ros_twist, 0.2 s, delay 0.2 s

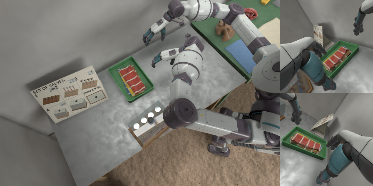R 855 -188 236, 13 15 -98, 66 73 20, 109, tips 21 -7 153, 30 123 155, 5 122 155. L 729 -33 236, 23 4 -97, -81 -54 -22, 104, tips 21 4 153, 30 -120 155, 6 -120 155. Base. Camera 520 630 1268, 23 -36 -91, -91 -42 -6

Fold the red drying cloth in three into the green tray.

right_twist: {linear: {x: -0.092, y: -0.114, z: 0.022}, angular: {x: -0.02, y: 0.02, z: -0.08}}
right_gripper: {position: 0.117}
right_thumb: {thumb_x: 0.005, thumb_y: -0.013, thumb_z: 0.000}
right_index: {index_x: 0.000, index_y: 0.008, index_z: 0.000}
right_middle: {middle_x: 0.000, middle_y: 0.010, middle_z: 0.000}
left_twist: {linear: {x: -0.081, y: -0.079, z: 0.025}, angular: {x: -0.06, y: 0.04, z: -0.12}}
left_gripper: {position: 0.113}
left_thumb: {thumb_x: 0.000, thumb_y: 0.008, thumb_z: 0.000}
left_index: {index_x: 0.000, index_y: -0.005, index_z: 0.000}
left_middle: {middle_x: 0.000, middle_y: -0.008, middle_z: 0.000}
cmd_vel: {linear: {x: 0.000, y: 0.000}, angular: {z: 0.00}}
